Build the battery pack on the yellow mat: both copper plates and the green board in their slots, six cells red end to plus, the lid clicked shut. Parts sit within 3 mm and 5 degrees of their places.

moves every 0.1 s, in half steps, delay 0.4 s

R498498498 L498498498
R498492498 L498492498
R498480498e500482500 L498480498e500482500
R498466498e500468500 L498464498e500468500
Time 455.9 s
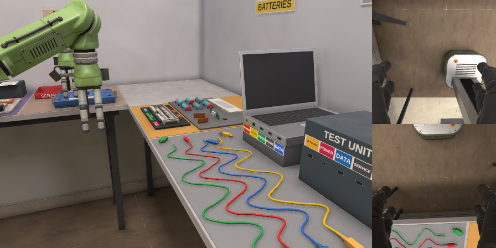C519 R438557429500600500470500595126t518426647i518574647m482574647r482426647e381516382 L387557522500600500530500405126t518574647i518426647m482426647r482574647e339520468

R498460498e502462500 L498458498e500460500
R498464498e500464500 L498464498e500464500
R498480498e500478500 L498480498e500480500
hold
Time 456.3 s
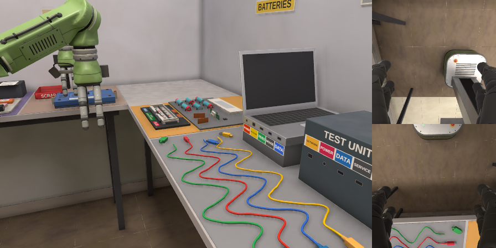C519 R438552430500600500470500595126t518426647i518574647m482574647r482426647e381512382 L387552522500600500530500405126t518574647i518426647m482426647r482574647e339516468

hold
hold
hold
L500498496500502500500
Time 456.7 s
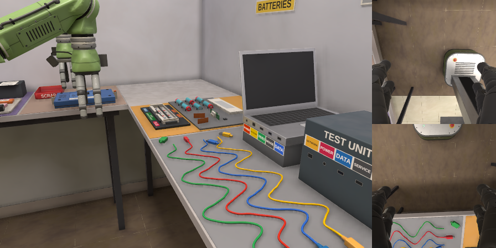C519 R437548429500600500470500595126t518426647i518574647m482574647r482426647e381508382 L387548522500600500530500405126t518574647i518426647m482426647r482574647e339511468

R498496498500494500500 L510498484500516500500
R500496498500484500500 L527498469500534500500
R500494498500472500500 L554500440500562500500
R502492496500462500500 L575502406500588500500
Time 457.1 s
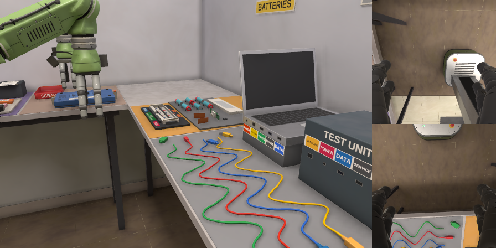C519 R438548430500600500470500595126t518426647i518574647m482574647r482426647e381507382 L387548521500600500530500405126t518574647i518426647m482426647r482574647e339511468

R508492490500454500500 L588504365500602498500
R517492476502452500500 L591504329500608498500e517516474
R540490443502452500500 L576502302498610500500e515514470
R561490406500452498500 L550502291498610500500
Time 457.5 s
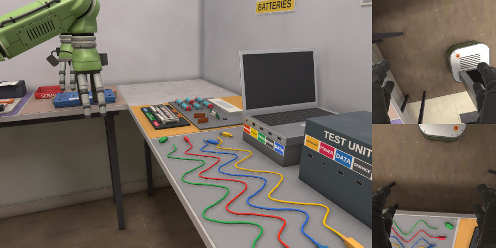C519 R438547430500600500452500588126t518426647i518574647m482574647r482426647e381506382 L398548509499600500486500401126t518574647i518426647m482426647r482574647e340512466

R578490360500452498500 L520504293498610500500
R583494318500452500500 L496504308496610500500
R572490284500452500500 L479504341496610500500
R551490265498452498500 L471504383496610500500
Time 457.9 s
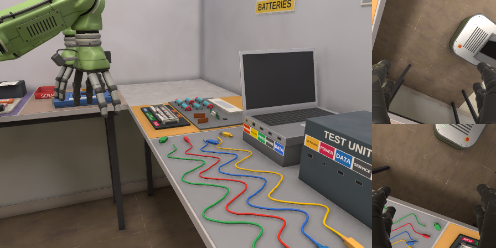C519 R447545418500600500423500564126t518426647i518574647m482574647r482426647e383503378 L414549469499600502418501443126t518574647i518426647m482426647r482574647e343514459

R519492262496452498500 L474504429496610502500
R493492270496452498500 L479504465498610502500
R474490305498454498500 L486504490498604500500
R465490345496456498500 L492502500498598500500
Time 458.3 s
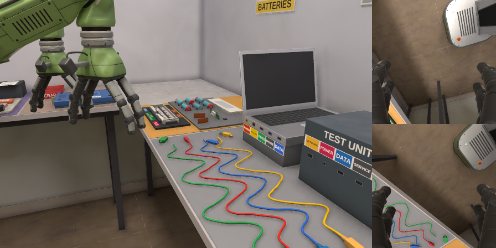C519 R462543374499600502406499533126t518426647i518574647m482574647r482426647e388503366 L411550435500600501402500522126t518574647i518426647m482426647r482574647e342516454

R467492397496466500500 L494502502500574500500
R476494441496480500500 L496502504500548500500
R487496474496490500500 L498500504500522500500
Re506522496 L498500502500506500500e502496500
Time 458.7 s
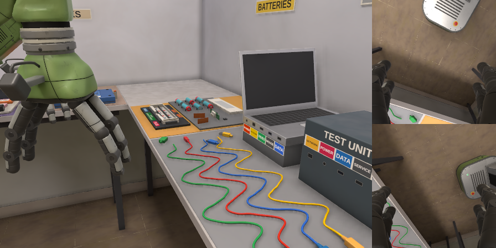C519 R458542331500600502400500499126t518426647i518574647m482574647r482426647e388502354 L408551430500600500447500585126t518574647i518426647m482426647r482574647e341517454

R498498502
hold
hold
hold
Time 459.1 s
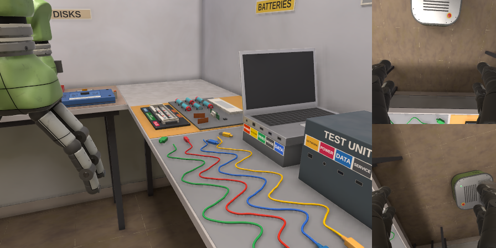C519 R455542322500600500401500488126t518426647i518574647m482574647r482426647e388503351 L408552430500600500468500595126t518574647i518426647m482426647r482574647e340517454

hold
R496498502 L496498502
R496496502
R496496502 L496498502
hold
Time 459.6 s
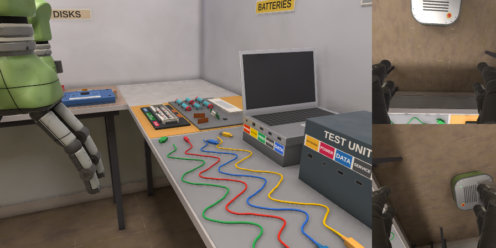C519 R455542322500600500401500489126t518426647i518574647m482574647r482426647e388504351 L408552430500600500467500594126t518574647i518426647m482426647r482574647e340517454

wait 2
B503503500
B509507500
B517512500
B523517500
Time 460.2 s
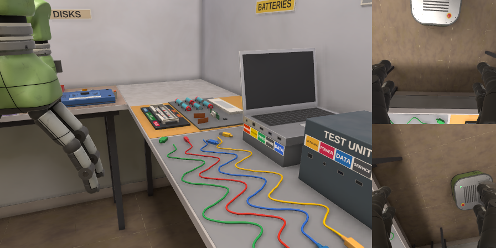C519 R454541322500600500401500489126t518426647i518574647m482574647r482426647e388504351 L408551430500600500467500594126t518574647i518426647m482426647r482574647e340517454

B529522500
B535527500
B540531501
B544533501
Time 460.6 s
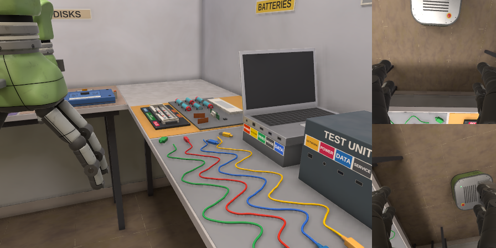C519 R457541327501600500401501489126t518426647i518574647m482574647r482426647e392504358 L411551434501600501467500594126t518574647i518426647m482426647r482574647e344517460

B547536500
B551538500
B554541500
R500498504500500500500 B555542501
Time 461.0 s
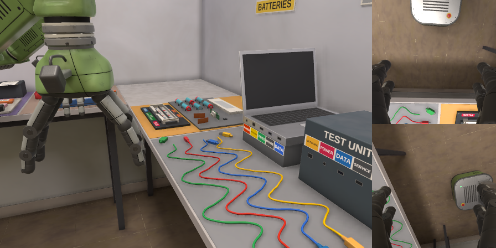C519 R469541344500600500401500488126t518426647i518574647m482574647r482426647e404504376 L423551452501600500467500594126t518574647i518426647m482426647r482574647e357517478

B556543501
B556542500
B555542500
L496498498500500500500 B554541500
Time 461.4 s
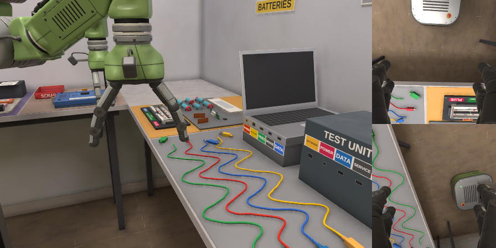C519 R486541367500600500401500489126t518426647i518574647m482574647r482426647e421504399 L439551474500600500467500594126t518574647i518426647m482426647r482574647e373517502

B551538501
B548536501
B544534500
B539530500
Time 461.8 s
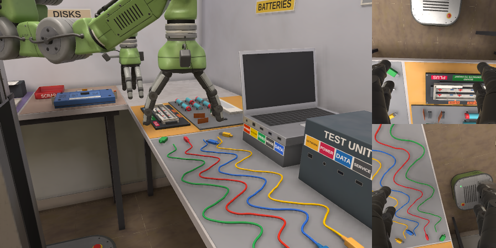C519 R504541393500600500401500488126t518426647i518574647m482574647r482426647e439504424 L457551500500600500467500594126t518574647i518426647m482426647r482574647e391517527

B534526500
B529522500
B523518500
B517513500
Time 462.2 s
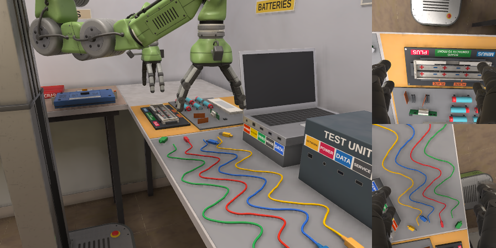C519 R519541414500600500401500488126t518426647i518574647m482574647r482426647e453504445 L472551522500600500467500594126t518574647i518426647m482426647r482574647e404516547

B510508500
hold
hold
L496498496t500499500i500501500m500501500r500499500
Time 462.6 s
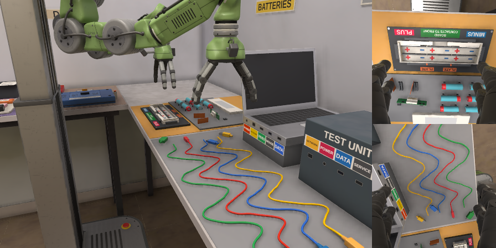C519 R527541427500600500401500488126t518426647i518574647m482574647r482426647e460504456 L480551534500600500467500594126t518574647i518426647m482426647r482574647e412516558

L502502498t500495500i500505500m500505500r500495500
L510506500500502500500t500492500i500508500m500508500r500492500
L518510501500504498500t500488500i500512500m500512500r500488500
L524514499500504498500t500490500i500511500m500511500r500489500e516508494
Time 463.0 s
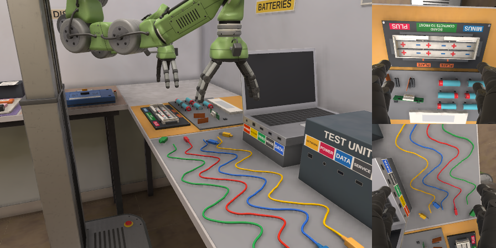C519 R528541428500600500401500488126t518426647i518574647m482574647r482426647e461504456 L481551535500600500467500594126t518574647i518426647m482426647r482574647e412516559

L526516495500506498500t500492500i500511500m500511500r500489500e518506495
L524516493500506496500t500495500i500511500m500511500r500489500e516504494
L524516491500506496500t500495500i500511500m500511500r500489500e516504494
L526516493500506496500t500494500i500511500m500511500r500489500e518504493
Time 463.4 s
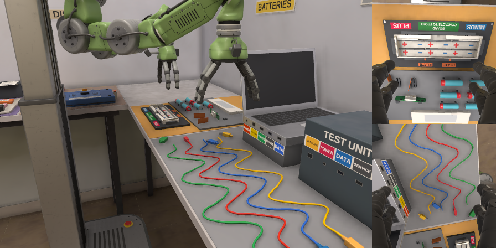C519 R528541428500600500401500488126t518426647i518574647m482574647r482426647e461504456 L484553535501600500469500595111t518563647i518437647m482437647r482563647e416518558

L526518493500506498500t500493500i500511500m500511500r500489500e518504493
L526518495500506498500t500492500i500511500m500511500r500489500e520502493
L528516495500506496500t500492500i500512500m500512500r500488500
L526516493500506496500t500491500i500512500m500512500r500488500
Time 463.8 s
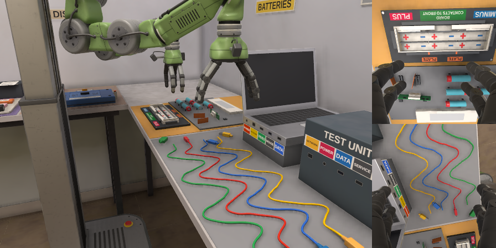C519 R528541428500600500401500488126t518426647i518574647m482574647r482426647e461504456 L490557533502600501473500596090t518555647i518450647m482450647r482550647e420519556

L526516493500506496500t500491500i500512500m500512500r500488500
L526516493500506496500t500491500i500512500m500512500r500488500
L526516493500506496500t500489500i500507500m500507500r500493500
L526518493500506496500t500488500i500506500m500506500r500494500
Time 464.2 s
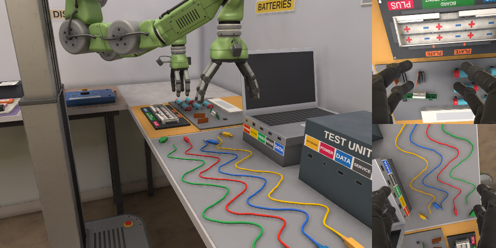C519 R528541428500600500401500488126t518426647i518574647m482574647r482426647e461504456 L497561531504600501477500597068t518546647i518463647m482463647r482537647e425520555

L526518493t500487500i500506500m500506500r500494500
L526516495500506498500t500487500i500506500m500506500r500494500
L526516495500506496500t500488500i500506500m500506500r500494500
L526516493500506496500t500494500i500506500m500506500r500494500
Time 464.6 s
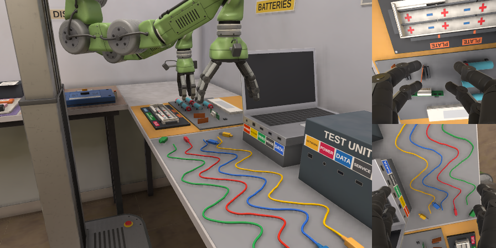C519 R528541428500600500401500488126t518426647i518574647m482574647r482426647e461504456 L503565529506600501482500598044t518534647i518475647m482475647r482525647e429522553

L526516493500506496500t500494500i500506500m500506500r500494500
L526516493500506496500t500498499i500502499m500502499r500498499
L526516495500506498500t500491497i500511496m500511496r500489496
L524516495500506498500t500497500i500503500m500503500r500497500
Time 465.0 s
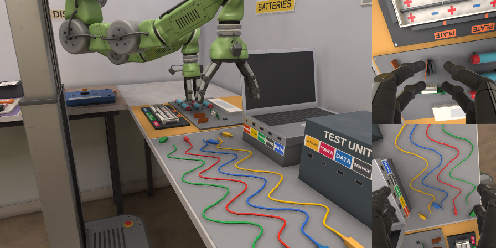C519 R528541428500600500401500488126t518426647i518574647m482574647r482426647e461504456 L509569527507600501486500599022t518518647i518481647m482481647r482519647e434523551

L524516493500504496500t500494498i500509497m500509497r500491497
L522516493500504496500t500489495i500516493m500516493r500484493
L516510496500504498500t500502501i500497501m500497501r500503501
L510504498i500493503m500494503
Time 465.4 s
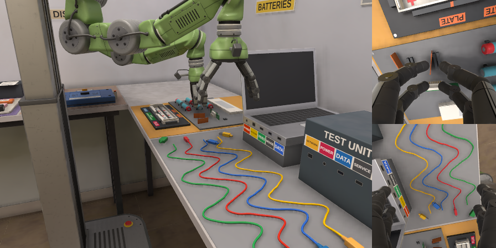C519 R528541428500600500401500488126t518426647i518574647m482574647r482426647e461504456 L516573526508600501491500600008t518512645i518488645m482488645r482512645e439523550

L504502500500502498500
hold
hold
hold
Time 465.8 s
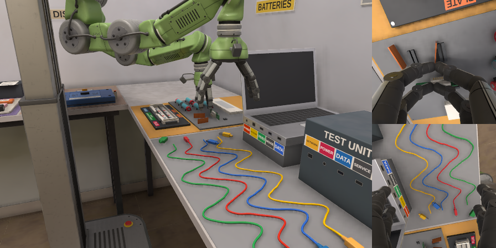C519 R528541428500600500401500488126t518426647i518574647m482574647r482426647e461504457 L521576524510600501493499600000t518509645i518493644m482492644r482508644e442523549

hold
hold
L498498502
hold
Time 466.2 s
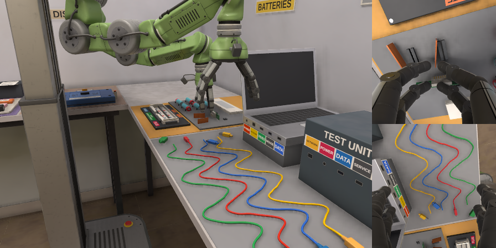C519 R528541428500600500401500488126t518426647i518574647m482574647r482426647e461504457 L521576524510599501494500600009t518513647i518487646m482488647r482513646e442523549

hold
L498504504e500492502
L500512506
L500516506
L498518502
L498514500
L498510502
hold
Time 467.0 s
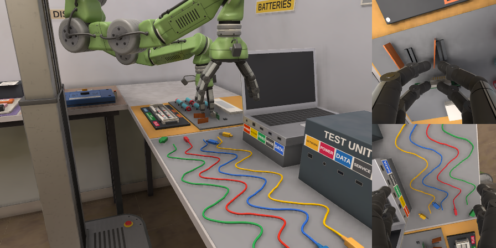C519 R528541428500600500401500488126t518426647i518574647m482574647r482426647e461504457 L521579525510599501494499600009t518513647i518487646m482488647r482513646e442523549

hold
Lt500497500i500502500m500503500r500498500
Lt500495500i500504500m500505500r500496500
Lt500495500i500505500m500505500
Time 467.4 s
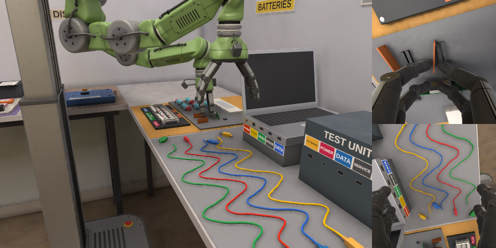C519 R528541428500600500401500488126t518426647i518574647m482574647r482426647e461504457 L522581525510599501494499600009t518513647i518487646m482488647r482513646e442523549

Lt500495500i500505500m500505500r500495500
Lt500496500i500505500m500504500r500495500
Lt500499500i500501500
Lt500497498i500504498m500504498r500497498
Lt500494497i500509496m500508496r500493496
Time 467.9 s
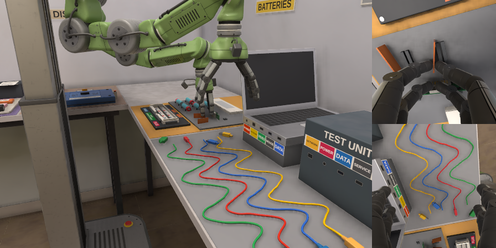C519 R528541428500600500401500488126t518426647i518574647m482574647r482426647e461504457 L522581525510599501494500600000t518508647i518491647m482493647r482509646e442523549

hold
Lm500508496
L498488500
L496476502
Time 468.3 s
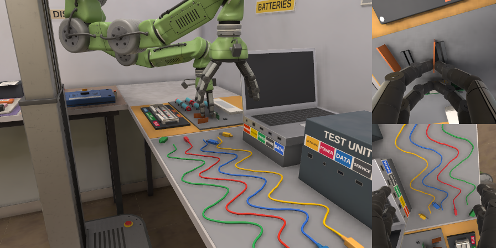C519 R528541428500600500401500488126t518426647i518574647m482574647r482426647e461504457 L522581525510599501494500600000t518506647i518492647m482494647r482507646e442523549

L494466504498498500500
L488460508
L467470517500494502500
L443486530500490504500
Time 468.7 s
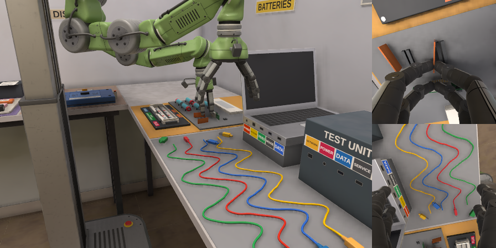C519 R528541428500600500401500488126t518426647i518574647m482574647r482426647e461504457 L521579525510599501494500600000t518506647i518493647m482495646r482507646e442523549

L423496542498486506500
L410498549498482506500
L404500551498480506500
L404502551500482508500
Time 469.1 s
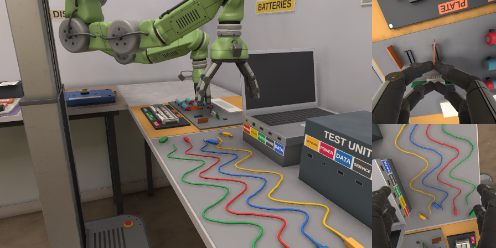C519 R528541428500600500401500488126t518426647i518574647m482574647r482426647e461504457 L515573529509600501489500599000t518506647i518493647m482495646r482507646e436523552

L406510549500482508500
L417516546500484508500
L435520536500488506500
L459518523500492504500
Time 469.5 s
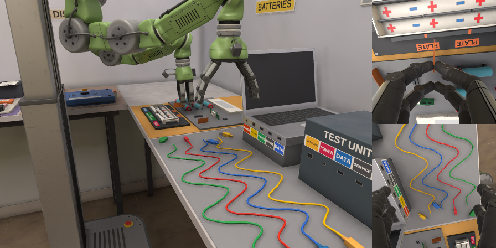C519 R528541428500600500401500488126t518426647i518574647m482574647r482426647e461504456 L495573539506600500476501597000t518506647i518493647m482495646r482507646e418525558

L478512511
hold
hold
hold
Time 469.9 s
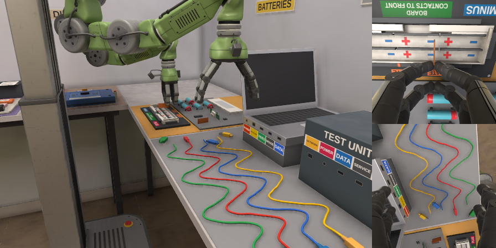C519 R528541428500600500401500488126t518426647i518574647m482574647r482426647e461504456 L482577547502600500467501594000t518506647i518493647m482495646r482507646e406526562

L500500502500500502500
L500504502
L500506502
L498506502
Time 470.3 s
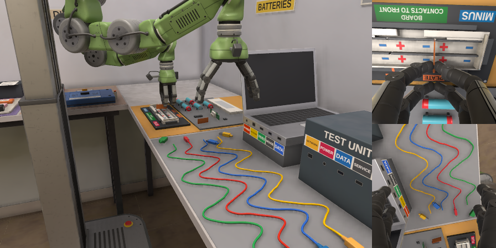C519 R528541428500600500401500488126t518426647i518574647m482574647r482426647e461504456 L481577547501600500467500594000t518506647i518493647m482495646r482507646e405526562

L498506502
L500506502
L498508500502500494500
L494506500504500488500
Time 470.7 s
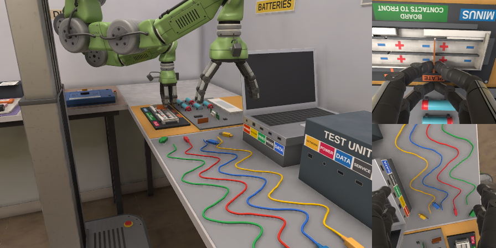C519 R528541428500600500401500488126t518426647i518574647m482574647r482426647e461504456 L481578547500600500467500594000t518506647i518493647m482495646r482507646e406526562

L492504500504500486500
L494502500504500490500
hold
Le498510502
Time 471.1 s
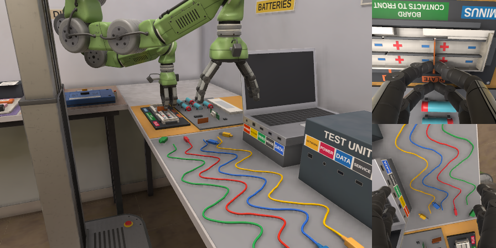C519 R528541428500600500401500488126t518426647i518574647m482574647r482426647e461504456 L481580547504600502467500594000t518506647i518493647m482495646r482507646e403527562

hold
hold
hold
Lt500496498i500506497m500505498r500495498
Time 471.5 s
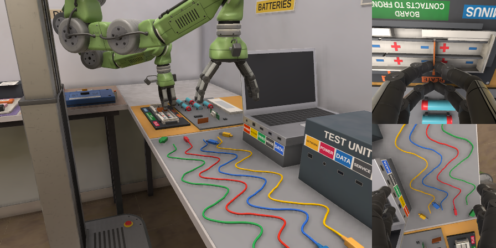C519 R528541428500600500401500488126t518426647i518574647m482574647r482426647e461504456 L481580547509600504467500594000t518506647i518493647m482495646r482507646e401528563

Lt500499499i500502499m500502499r500498499
Lt500501500i500499500m500499500r500501500
Lt500501500i500499500m500499500r500501500
Lt500502500i500498500m500498500r500502500
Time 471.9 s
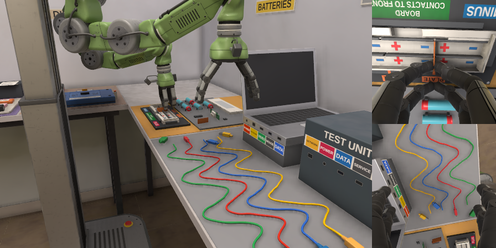C519 R528541428500600500401500488126t518426647i518574647m482574647r482426647e461504456 L481580547509600503467500594000t518506647i518493647m482495646r482507646e401529563

Lt500503500i500497500m500498500r500503500
Lt500504500i500496500m500496500r500504500
Lt500504500i500497500m500495500r500502500
Lr500502500
hold
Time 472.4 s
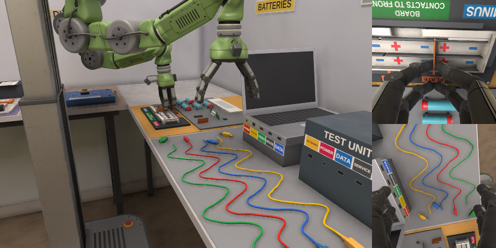C519 R528541428500600500401500488126t518426647i518574647m482574647r482426647e461504456 L481580547509600503467500594002t518508647i518491647m482493646r482509646e401529563

hold
L498492500
L498484500
L500476498
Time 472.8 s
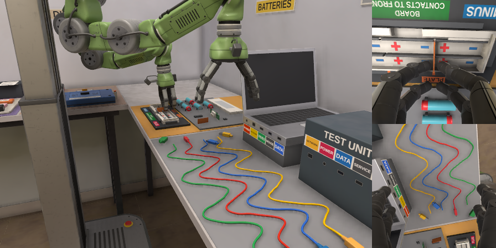C519 R528541428500600500401500488126t518426647i518574647m482574647r482426647e461504456 L481580547509600504467500594010t518513647i518487647m482488646r482512646e401529563

L508474492
L531482473500498500500
L555490454500494500500
L578496436500492498500
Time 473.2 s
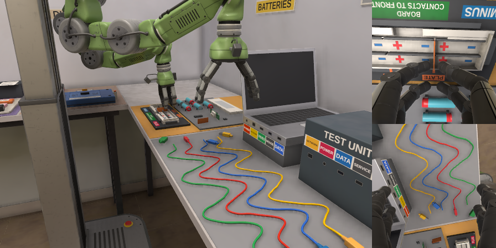C519 R528541428500600500401500488126t518426647i518574647m482574647r482426647e461504456 L481577547509600504467500594010t518513647i518487647m482488646r482512646e402528563

L590498423500492498500
L597498417498492498500
L597496417498492498500
L592500421498492498500
